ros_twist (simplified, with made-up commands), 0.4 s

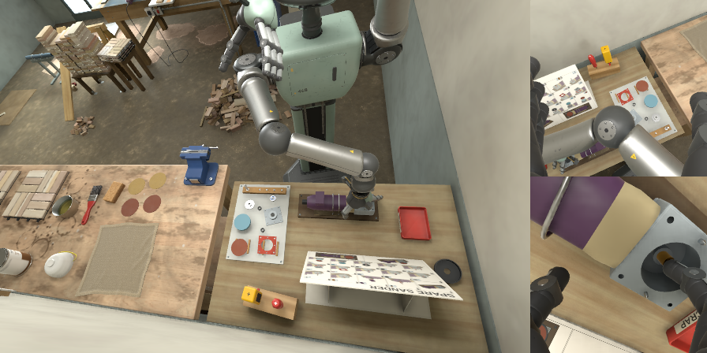R 513 85 63, 1 0 -100, -49 87 -1, 85, tips 0 -55 145, 23 101 130, 0 48 147, -23 102 130. L 389 -186 707, 69 -39 -61, -58 -80 -15, 126, tips 0 76 145, 23 -74 147, 0 -74 147, -23 -74 147. Base. Camera 901 -93 1087, -50 -15 -85, 5 98 -21

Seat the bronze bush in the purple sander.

right_twist: {linear: {x: -0.001, y: -0.005, z: -0.001}, angular: {x: 0.00, y: 0.00, z: 0.00}}
right_gripper: {position: 0.084}
right_thumb: {thumb_x: 0.000, thumb_y: 0.000, thumb_z: 0.000}
right_index: {index_x: 0.000, index_y: 0.000, index_z: 0.000}
right_middle: {middle_x: 0.000, middle_y: 0.000, middle_z: -0.003}
right_ring: {ring_x: 0.000, ring_y: 0.000, ring_z: 0.000}
left_twist: {linear: {x: 0.000, y: 0.000, z: 0.000}, angular: {x: 0.00, y: 0.00, z: 0.00}}
left_gripper: {position: 0.126}
left_thumb: {thumb_x: 0.000, thumb_y: 0.000, thumb_z: 0.000}
left_index: {index_x: 0.000, index_y: 0.000, index_z: 0.000}
left_middle: {middle_x: 0.000, middle_y: 0.000, middle_z: 0.000}
left_ring: {ring_x: 0.000, ring_y: 0.000, ring_z: 0.000}
cmd_vel: {linear: {x: 0.000, y: 0.000}, angular: {z: 0.000}}
